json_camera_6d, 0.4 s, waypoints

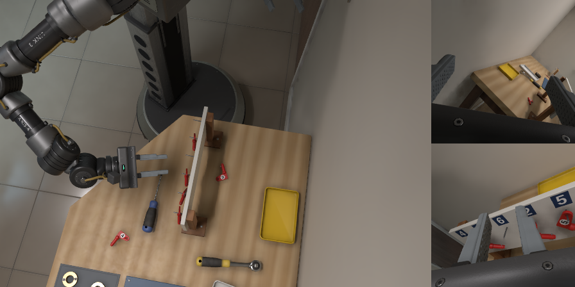R -144 57 1132, 97 -7 22, 6 100 2, 31. L 229 -439 1329, 30 89 -34, -87 12 -47, 110. Camera 1325, 0 -34 -94
{"right": {"position": [-0.144, 0.057, 1.132], "rotation": [0.221, 0.010, -0.975, 0.062, 0.998, 0.024], "gripper": 0.031}, "left": {"position": [0.229, -0.439, 1.329], "rotation": [0.381, -0.438, -0.814, -0.873, 0.120, -0.473], "gripper": 0.110}}

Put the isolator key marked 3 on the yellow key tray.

{"right": {"position": [-0.168, 0.153, 1.151], "rotation": [0.197, 0.139, -0.971, -0.090, 0.988, 0.123], "gripper": 0.031}, "left": {"position": [0.229, -0.439, 1.329], "rotation": [0.381, -0.439, -0.814, -0.872, 0.122, -0.474], "gripper": 0.110}}
